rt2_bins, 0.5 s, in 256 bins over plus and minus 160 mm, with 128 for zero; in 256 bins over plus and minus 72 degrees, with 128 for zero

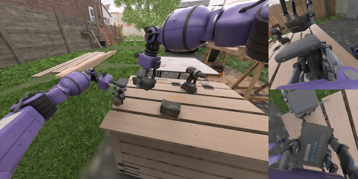R 699 63 1057, 3 16 -99, 84 -54 -6, 81. L 698 198 982, -7 -93 -35, -99 11 -8, 37. Camera 212 19 1306, 83 18 -52, 21 -98 0

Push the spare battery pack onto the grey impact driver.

0 144 145 147 134 139 54 114 128 128 128 128 128 128 201
